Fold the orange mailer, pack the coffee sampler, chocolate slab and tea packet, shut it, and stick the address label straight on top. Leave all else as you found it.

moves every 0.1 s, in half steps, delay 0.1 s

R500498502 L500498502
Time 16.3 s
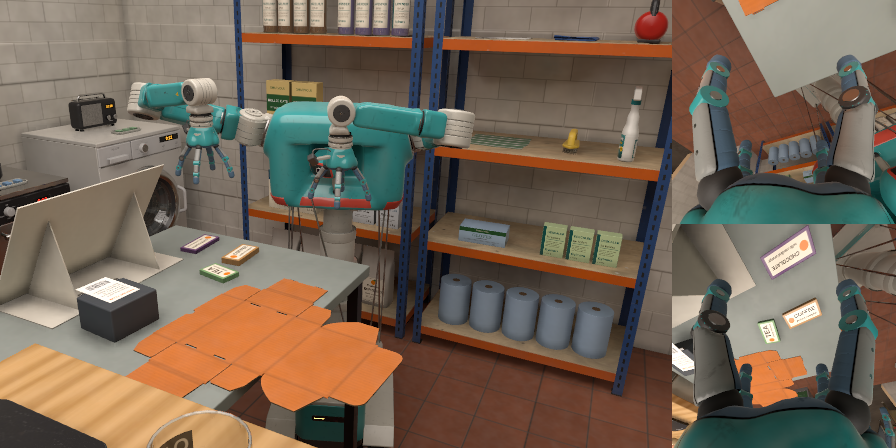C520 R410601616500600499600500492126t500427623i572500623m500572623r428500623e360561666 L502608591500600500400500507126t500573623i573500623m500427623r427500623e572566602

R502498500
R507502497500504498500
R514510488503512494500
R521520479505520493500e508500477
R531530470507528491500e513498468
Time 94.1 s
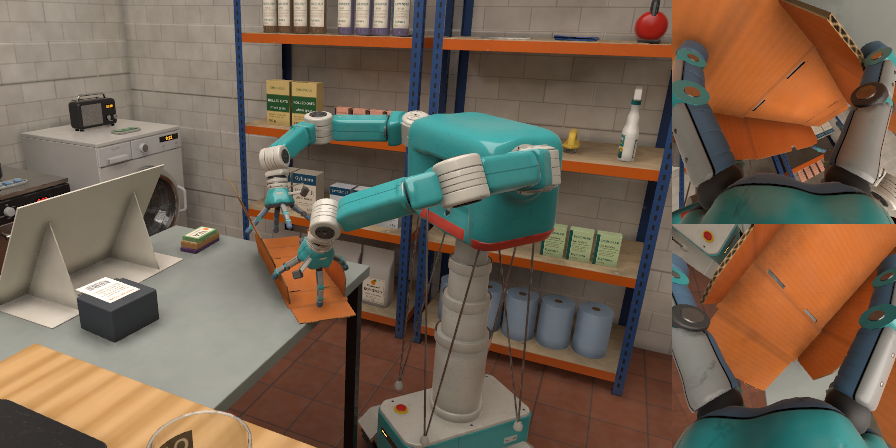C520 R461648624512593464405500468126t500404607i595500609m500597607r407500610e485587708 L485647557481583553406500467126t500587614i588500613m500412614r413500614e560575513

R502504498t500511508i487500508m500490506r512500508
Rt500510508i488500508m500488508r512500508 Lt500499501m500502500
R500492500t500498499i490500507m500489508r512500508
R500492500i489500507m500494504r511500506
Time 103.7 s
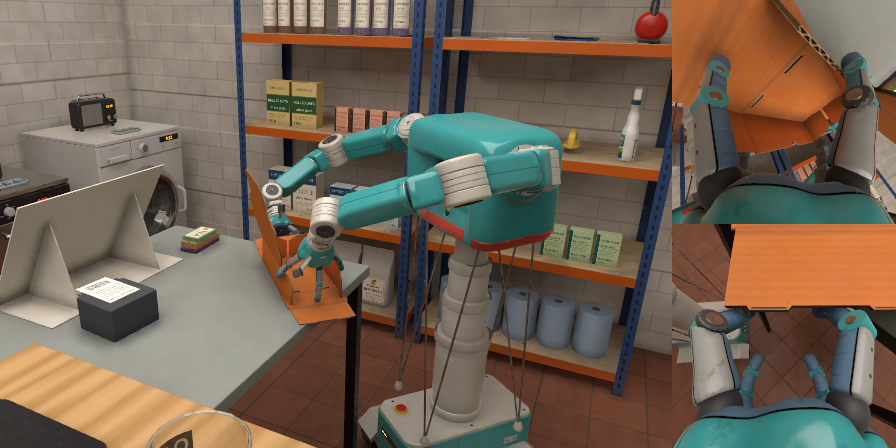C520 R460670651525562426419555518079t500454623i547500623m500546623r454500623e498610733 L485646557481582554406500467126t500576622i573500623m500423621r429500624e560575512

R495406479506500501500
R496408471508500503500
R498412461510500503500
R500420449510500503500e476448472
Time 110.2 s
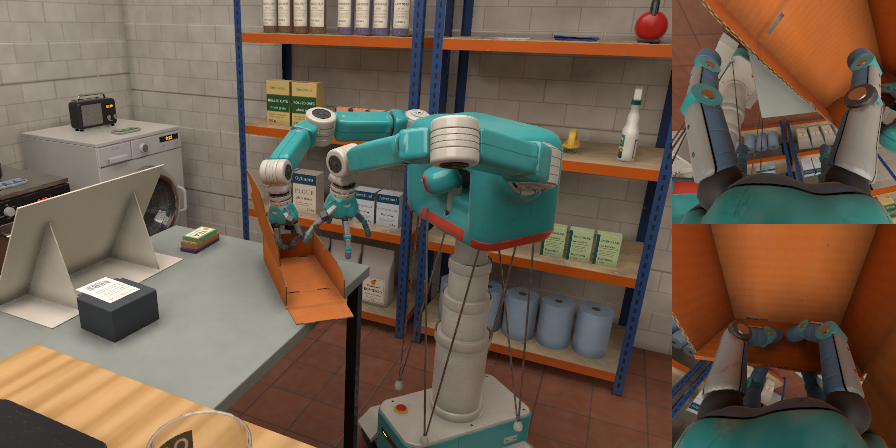C520 R466650611513599505411509544012t500488618i513500617m500514619r487500619e487579673 L502631580494598517405500468126t500580619i580500619m500420619r420500619e557558521

L521498590477502491500
L509500590483500493500
L492504594488500496500
L479508598
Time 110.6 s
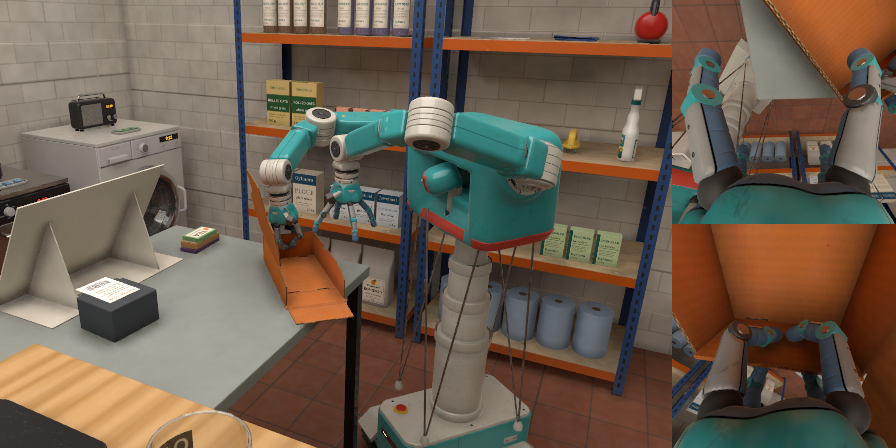C520 R466650611513599505411509544012t500488618i513500617m500514619r487500619e487579673 L505632601500600501405500469126t500580619i580500619m500420619r420500619e545554546

L471512599
L470512595
L480506564
L492500525
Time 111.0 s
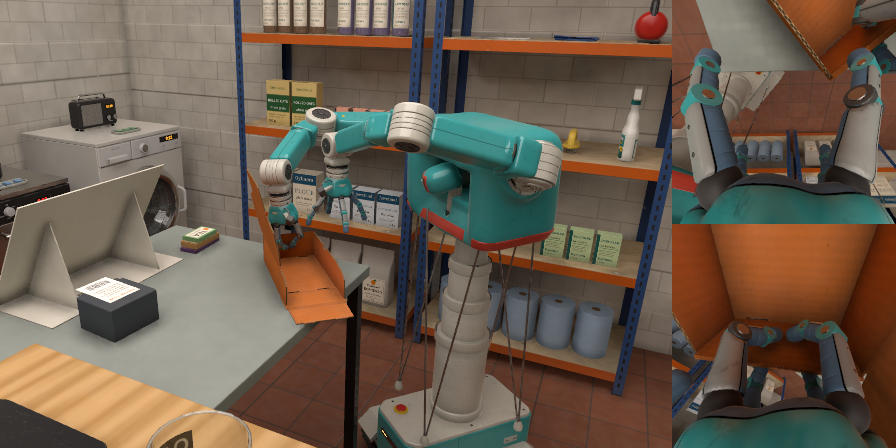C520 R466650611513599505411509544012t500488618i513500617m500514619r487500619e487579673 L499634619500600500405501469126t500580619i580500619m500420619r420500619e541559561

hold
L502498500
L502500500
L500512500
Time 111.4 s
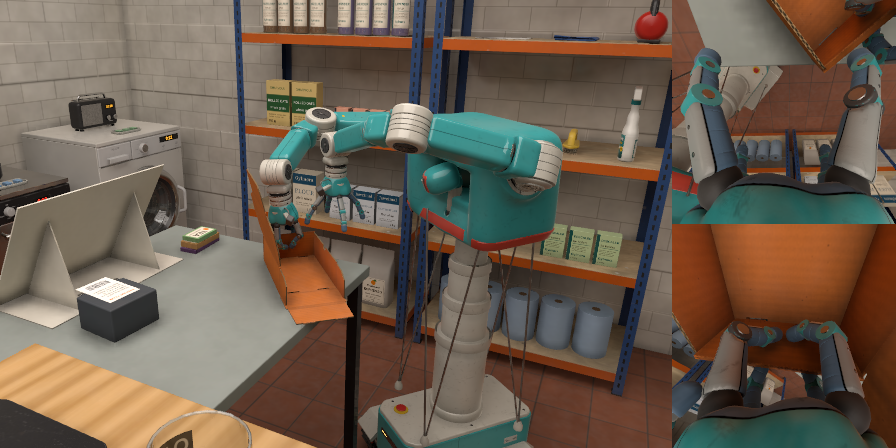C520 R466650611513599505411509544012t500488618i513500617m500514619r487500619e487579673 L499634620500600501405500469126t500580619i580500619m500420619r420500619e540560564

L498528500498502500500
L498534500
L500530500
L502526500500500502500
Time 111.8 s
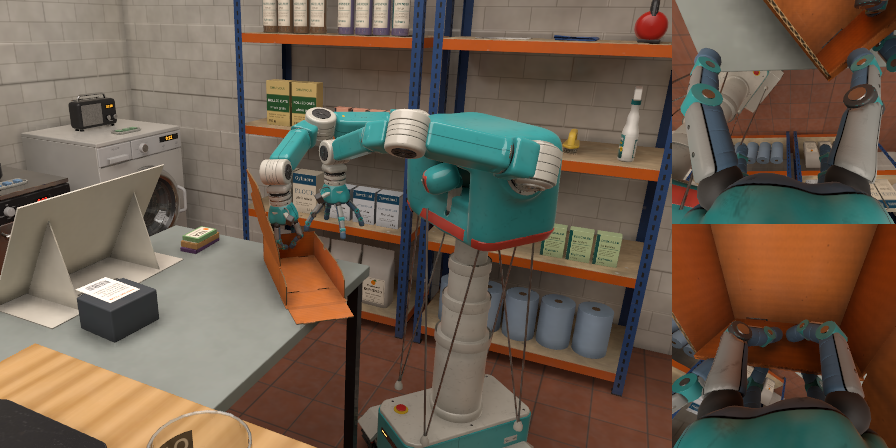C520 R466650611513599505411509544012t500488618i513500617m500514619r487500619e487579673 L498640620500600500405500470126t500581618i580500619m500420619r420500619e539563565

Rt500512493i485500491m500478485r521500486 L502530500t500498501
Rt500514490i481500487m500474481r524500482 L500528498
Rt500517487i478500483m500472477r527500478 Lt500493504
Rt500518486i476500482m500470475r529500476 Lt500490506
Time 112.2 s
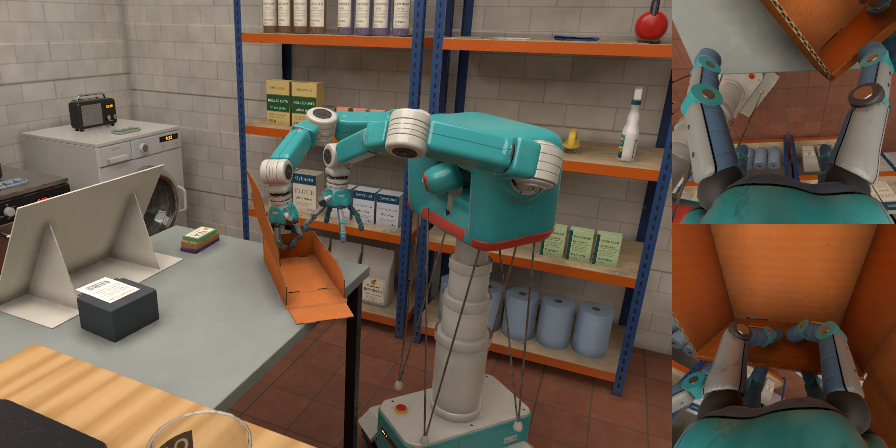C520 R466650611512599504411509544012t500488618i513500617m500513619r487500619e487579673 L498642620495600499405495470126t500587615i580500619m500420619r420500619e539563566

Rt500517487 Lt500488507
Rt500516489i478500484m500471477r528500478 L501518496t500487507
Rt500511493i484500490m500477484r521500485 L501522494t500486508
Rt500505497i492500496m500485491r514500492 L501526492t500485508
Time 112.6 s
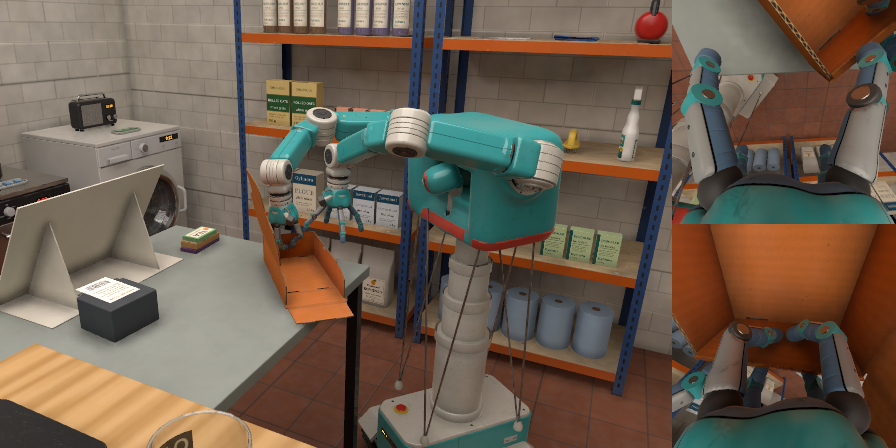C520 R466650611512599505411509544012t500489618i513500617m500513619r487500619e487579673 L498642620494600498405493470126t500586616i580500619m500420619r420500619e539563566

Rt500501499i498500499m500491495r508500495 L503532492t500484508
Rt500499501i502500501m500495498r504500498 L503536490t500482508
Rt500498501i504500502m500498500r501500500 L503538490t500481509
Rt500498501i504500502m500500501r498500501 L503540490t500479510
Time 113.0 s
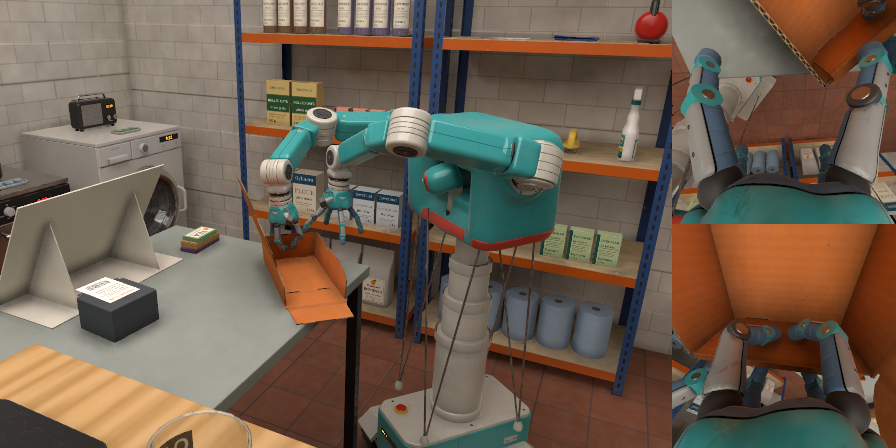C520 R466650611512599505411509545014t500486619i515500618m500513619r487500619e487579673 L498644620491600498405491470126t500587615i580500619m500420619r420500619e539563566

Ri504500501m500501500r497500501 L504544488t500477510
Rt500503500i501500501m500498500r500499501 L504546488t500475511
Rm500498500r501499501 L504546488t500473512
Rt500502500i500500501r501499501 Lt500471513
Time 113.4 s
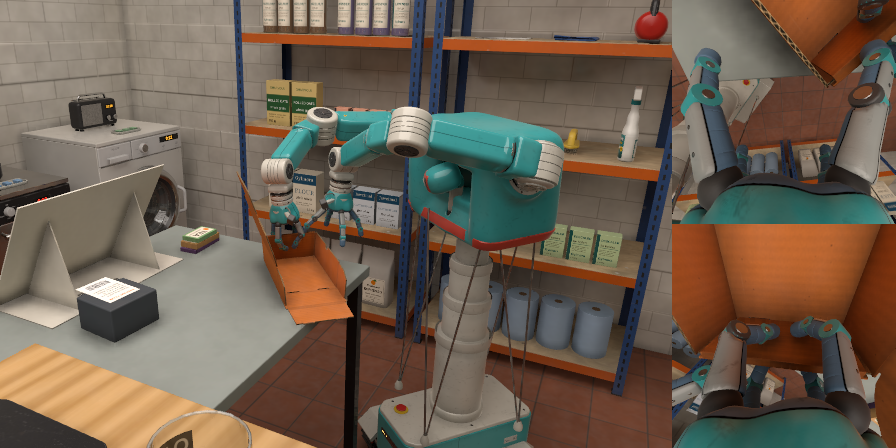C520 R467649611512599504411509544017t500485620i518500620m500515621r485500620e487579673 L498645620488599498405488471126t500588614i580500619m500420619r420500619e539563566

Rt500502499r502499500 Lt500469513
Rm501497499r502499499 Lt500467513
Rr502499500 Lt500465513
Rt500502500r501499500 Lt500464514
Rm501498500r501498500 Lt500463514
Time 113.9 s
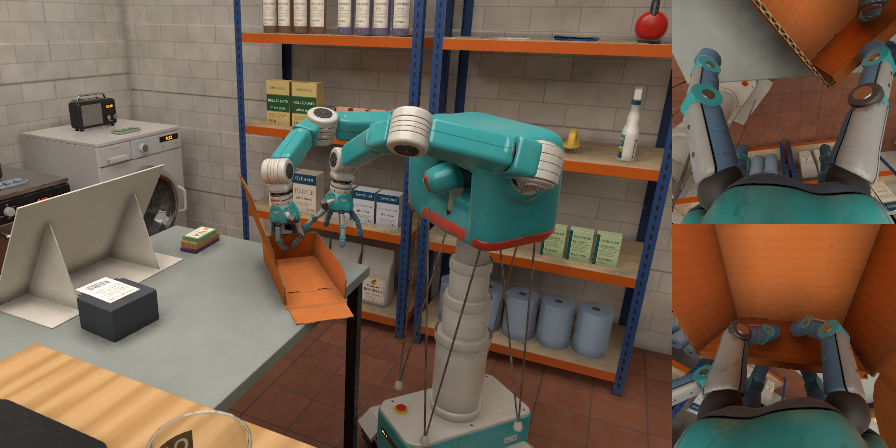C520 R467649611513599504411509544016t500486621i518500621m500515621r486500621e486579673 L498645620487599498405487471126t500587614i580500619m500420619r420500619e540562566

Rm501498500r501498500 Lt500462514
R494502499t500503499i499500500m501497500r501498500 Lt500462513
R490504499m501497499r502498500
Rm501497499r502498499
Rt500504498i499500500m501498499r502498499
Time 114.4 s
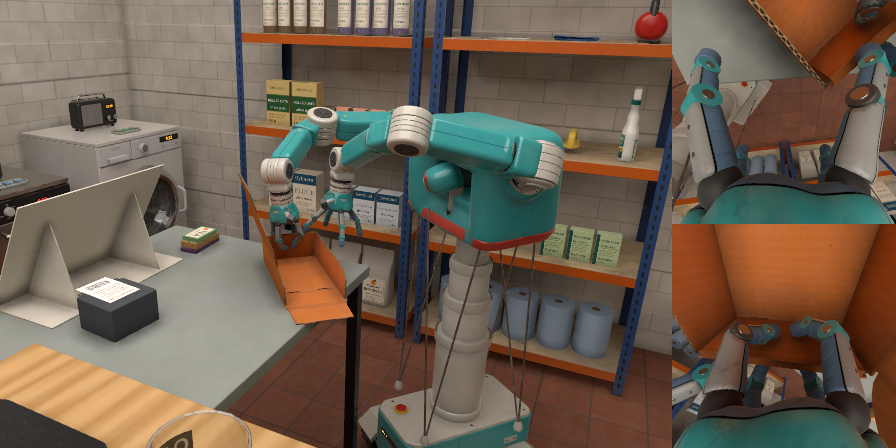C520 R467649611513599504411509544015t500486622i518500621m500514622r486500622e487579673 L498645620486599498405486471126t500585616i580500619m500420619r420500619e540562566

Rm501499500r502498499
Rm501499500r501498500
Rt500505498i499500499m501498499r502497499 L509542491
Rt500513493i487500494m501485492r515497492 L509516491
Rt500522485i474500482m501472480r529498479 L507478491
Rt500528478i469500475m501466471r534498470 L509452491t500466511
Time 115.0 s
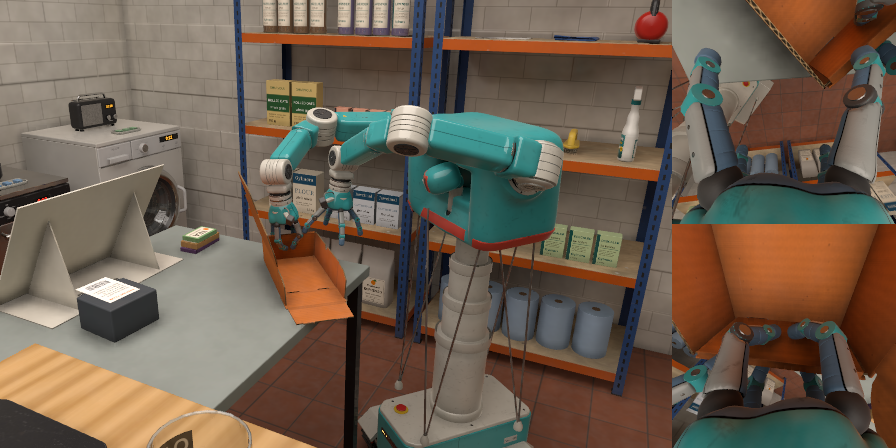C520 R466650611513599505411510544012t500487621i514500619m500512621r488500620e487579673 L497642619491600497405490471126t500574622i580500619m500420619r420500619e540561565

R496500497t500525480i473500479m501469474r530498474 L513442492t500477506i501500499m500499500r499500499
Rt500512493i486500492m500484491r515499491 L516450474508498489500t500511496i509500493m500491494r490500493e509476465
Rt500499500i501500500m500501500r499500500 L524470447511498496500t500537484i514500490m500486491r486500490e519472430
R502502500500500502500t500497500i502500500m500502500r498500500 L534488422514500500500t500537482
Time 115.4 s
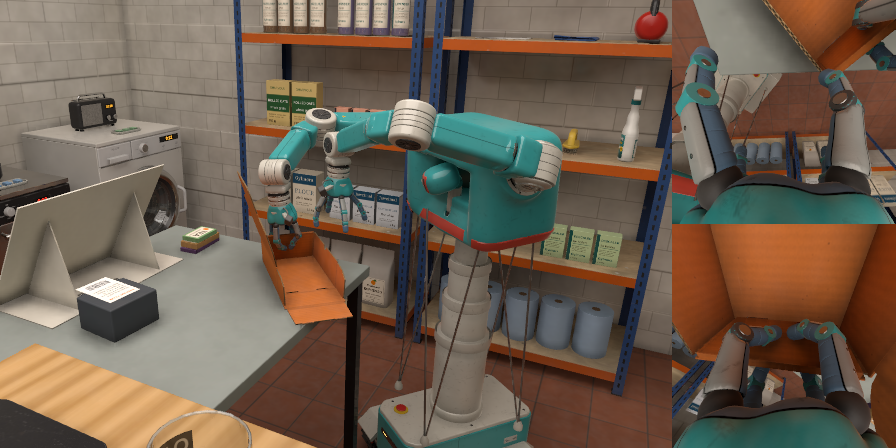C520 R465650611513599504411509545013t500486621i514500619m500512621r488500620e487579673 L501632613498600502405498470126t500569623i587500614m500413615r413500614e542556556

R502504500501500504500t500497500i503500500m500503500r497500500 L536496406516500502500t500524486r493500495
R504504501t500496500i504500500m500504500r496500500 L529498401516500502500t500510493
R504504501501500504500t500489501i513500502m500513501r487500501 L517500403514500504500m500499499
R504502501501500504500t500477502i522500504m500525502r475500502 L500502407512500504500
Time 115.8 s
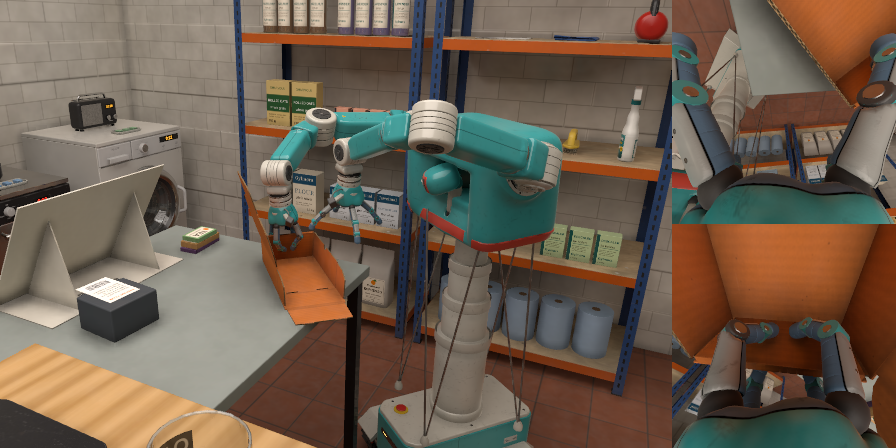C520 R466651611510599505411506545025t500480621i519500620m500518621r482500621e487579673 L506632592495599514405499470126t500593609i594500610m500406610r406500609e551554532

R502500500501500504500t500474502i528500503m500529502r472500502 L485502409512500504500
R502502498501500504500t500481501r479500501 L474502407514500504500
R504502499501500506500i511500500 L468504402514500504500
R504502501i504500500 L467504400514500504500
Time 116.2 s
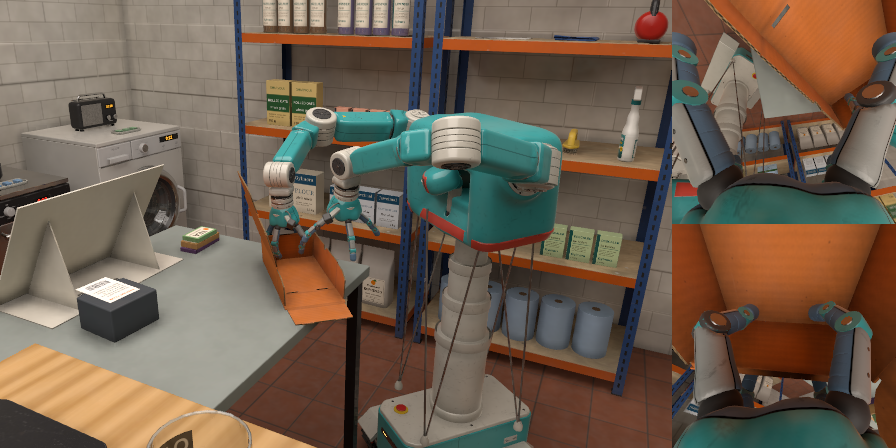C520 R466652611507600506411503545075t500456623i544500623m500544623r457500623e487578673 L502633575493597522405500469126t500594609i594500609m500406610r406500609e557559520

R504500501499502504500 L465502400513500506500
R502502500501502506500t500499500 L465502400513500506500
R502500500501500506500r499500500 L464502402514500504500
R504502501501500504500 L476502428510500503500
